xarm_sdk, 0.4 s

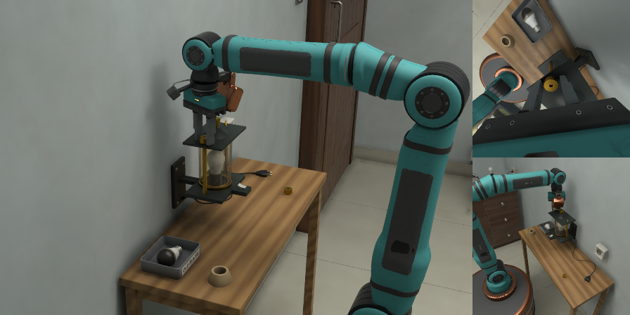R 519 -176 1030, 0 0 -100, 74 -67 0, 34. Camera 335 1326 1662, 6 -91 -41, -100 -7 1
arm.set_servo_cartesian([518.6, -176.2, 1030.5, 179.8, 0.0, 47.8])
arm.set_gripper_position(266)

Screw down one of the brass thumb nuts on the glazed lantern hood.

arm.set_servo_cartesian([518.4, -176.6, 1030.2, 180.0, -0.1, 107.2])
